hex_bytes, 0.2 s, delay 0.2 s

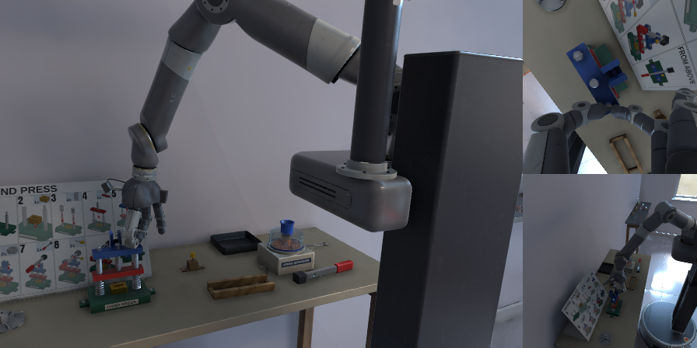R -304 409 1005, -11 99 -1, 7 2 100, 6, tips 0 -18 158, 30 113 166, 0 12 159, -30 113 166. Base. Camera 558, 1 20 98, 100 -5 0

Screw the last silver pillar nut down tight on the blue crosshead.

7F28057FC7FD7FBC6DFFF8008117F58007F380C8007F17F58007EA811800800800
